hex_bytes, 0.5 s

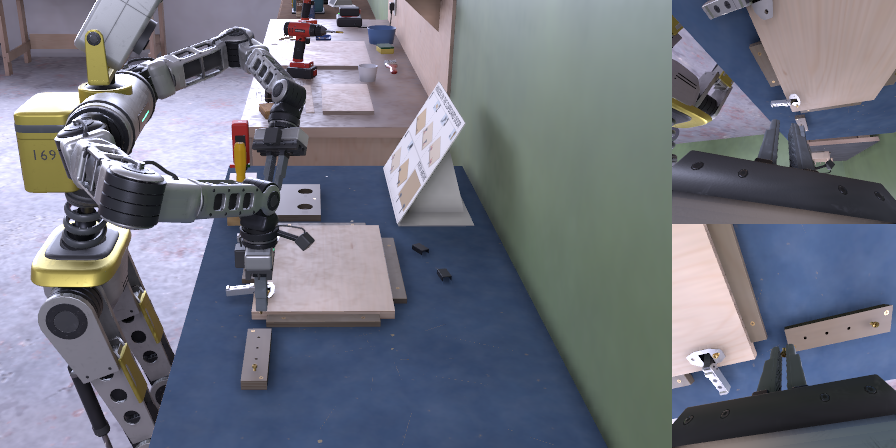R -130 726 1312, 0 100 -1, 2 -1 -100, 8. L -129 608 1620, -14 78 -61, 90 -16 -41, 14. Base. Camera 1647, 0 40 92, 100 -1 0

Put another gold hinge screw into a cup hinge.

827207816800800800FF89AA6CA4A7A21A41B68CD5800800800
